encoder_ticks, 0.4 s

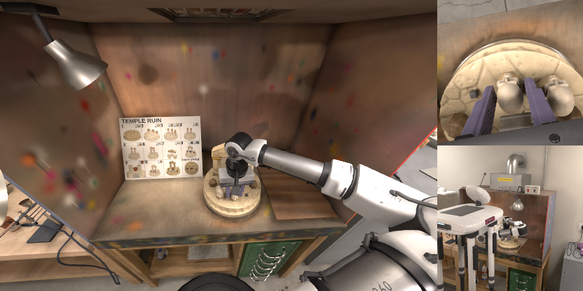R joints 80 105 -82 131 -75 86 48, 587 -75 965, 1 0 -100, -7 100 -1, 37. Torso joints 627. Base. Head -2 36. Camera 257 -3 1434, 80 -3 -59, -4 -100 0
2957,3239,1113,3542,1199,3025,2594,37,627,0,0,2048,2023,2463

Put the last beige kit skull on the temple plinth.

2969,3256,1199,3450,1275,3122,2379,37,627,0,0,2048,2023,2463
